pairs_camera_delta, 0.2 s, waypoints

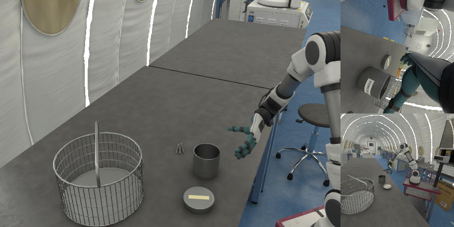R 228 107 1177, -91 36 21, 4 58 -81, 96, tips 15 -30 112, 21 124 112, 4 124 113, -12 125 110. Camera 831, 1 -86 -51

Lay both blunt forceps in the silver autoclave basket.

position x=+0 y=+0 z=+0 thumb thumb_x=+1 thumb_y=+7 thumb_z=+5 index index_x=-3 index_y=-8 index_z=+7 middle middle_x=+0 middle_y=-37 middle_z=+3 ring ring_x=-1 ring_y=-20 ring_z=+6
